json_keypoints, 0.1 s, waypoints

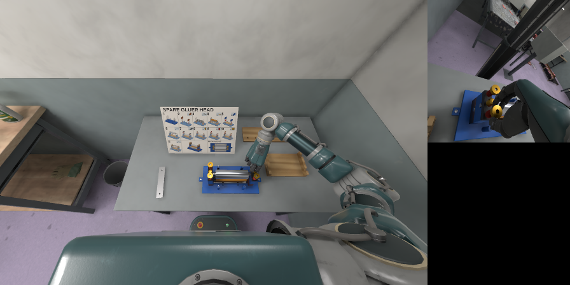R 367 -198 163, 1 1 -100, -90 43 0, 22, tips 15 27 124, 24 65 125, 6 64 125, -9 40 66, -21 39 59. Base. Head 0 60. Camera 121 -5 795, 50 0 -86, 0 -100 0
{"arm": {"points": [366.6, -199.3, 282.8, 386.4, -207.3, 162.8, 348.5, -189.3, 162.7], "thumb": [15.1, 27.2, 124.3], "index": [23.8, 64.6, 125.4], "middle": [6.2, 63.8, 125.5], "ring": [-9.5, 39.9, 65.6], "little": [-21.3, 39.1, 59.3]}, "base": [0.0, 0.0, 0.000], "head": [-0.001, 1.040]}

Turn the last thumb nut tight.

{"arm": {"points": [368.1, -198.2, 282.2, 375.8, -205.8, 162.2, 360.7, -190.9, 162.2], "thumb": [18.3, 59.1, 111.0], "index": [21.4, 48.5, 119.4], "middle": [5.2, 47.9, 118.0], "ring": [-9.5, 39.9, 62.4], "little": [-20.3, 39.1, 56.1]}, "base": [0.0, 0.1, 0.000], "head": [-0.015, 1.036]}
